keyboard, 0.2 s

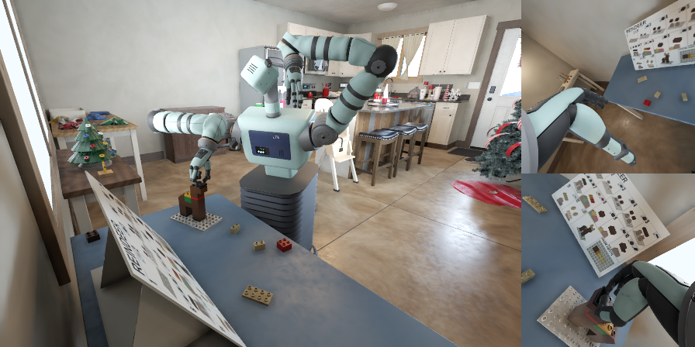R -192 310 742, -1 100 0, -52 0 -86, 3, tips 15 27 89, 16 49 90, 5 37 62. L 102 58 820, 0 100 0, -16 0 99, 81, tips 13 10 103, 18 -89 104, 3 -90 105. Base. Camera 1194, 0 34 94, 100 0 0

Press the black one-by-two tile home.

R> f4 x1 thumb 0 1 1 index -1 1 1
